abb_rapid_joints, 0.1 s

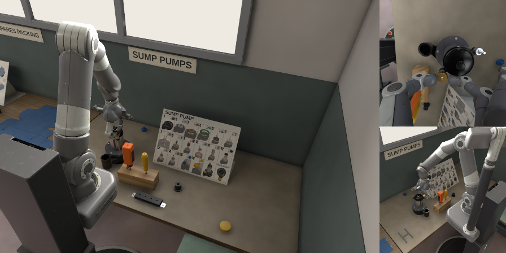R joints 1 17 20 126 -21 45 7, 460 128 197, 0 0 -100, 99 14 0, 22, tips 0 -24 158, 30 124 158, 0 21 160, -30 124 157. Torso joints 790. Base. Camera -397 -571 1029, 76 28 -59, 37 -93 4
MoveAbsJ [0.7,16.7,20.4,125.8,-21.1,45.0,6.6], vmax, fine, tool0;
g_MoveTo 22.0;
Set_thumb [0.0,-24.0,157.6];
Set_index [30.3,123.8,157.5];
Set_middle [0.0,21.3,159.7];
Set_ring [-30.3,124.4,157.3];
Set_torso [789.6];
Set_base [0.0,0.0,0.0];

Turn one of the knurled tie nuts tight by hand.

MoveAbsJ [0.6,16.7,20.3,125.8,-21.0,45.0,6.9], vmax, fine, tool0;
g_MoveTo 20.0;
Set_thumb [0.0,-21.9,157.6];
Set_index [30.3,124.1,157.7];
Set_middle [0.0,19.4,159.6];
Set_ring [-30.3,125.1,156.7];
Set_base [-0.2,0.0,0.0];
